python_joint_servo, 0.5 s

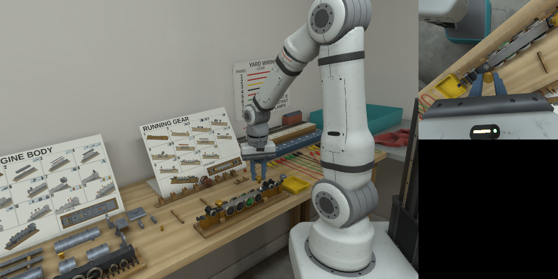R joints 55 1 137 0 42 -153, 244 -263 961, 0 0 -100, 99 13 0, 24. Torso joints 466. Base. Camera 289 590 1403, 13 -94 -33, -99 -11 -9
arm.servo_j([0.960, 0.023, 2.388, 0.000, 0.733, -2.663])
arm.gripper.move(0.024)
torso.move(0.466)
base.move(0.000, 0.000, 0.000)

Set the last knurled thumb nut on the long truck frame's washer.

arm.servo_j([0.948, -0.008, 2.430, -0.003, 0.718, -2.912])
arm.gripper.move(0.000)
